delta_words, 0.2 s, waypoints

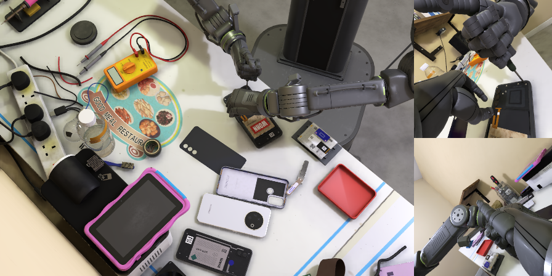R 113 1250 703, 92 -8 -39, -40 -11 -91, 0, tips 58 78 67, 19 37 50, 4 35 44, -10 35 40, -24 33 47. L 37 1343 646, -19 98 7, 92 20 -33, 6, tips 12 -26 104, 13 -52 106, 5 -36 63, -8 -34 56, -18 -33 50. Base. Camera 1380, -3 92 39, 100 3 0

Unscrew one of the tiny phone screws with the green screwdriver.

R right 1 down 3 away 12 ccw 12 tipright 1t496502500i500501498m500502501r500502499l500501499 L right 0 tipaway 0 open 1t500500500i500500500m500500499r499500500l500500499 B500500500
